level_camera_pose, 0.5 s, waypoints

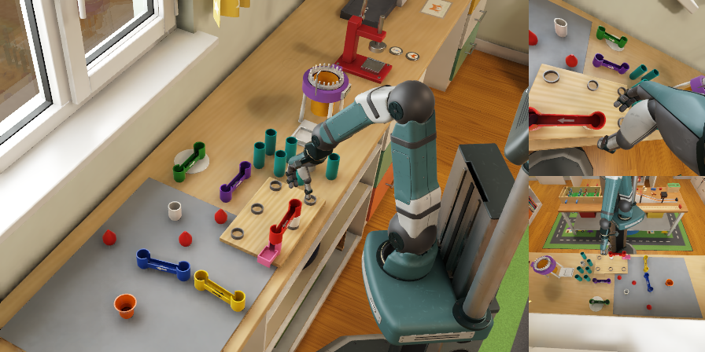R 171 1416 1405, 9 96 -28, -47 29 84, 66, tips 15 6 124, 21 87 126, 4 87 125. Base. Camera 1573, 3 70 72, 100 -5 0
R543854601509596472453529584066t500500500i500500500m500500500 B500500500

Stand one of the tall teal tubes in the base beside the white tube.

R567856644500600495475505597066i500501500
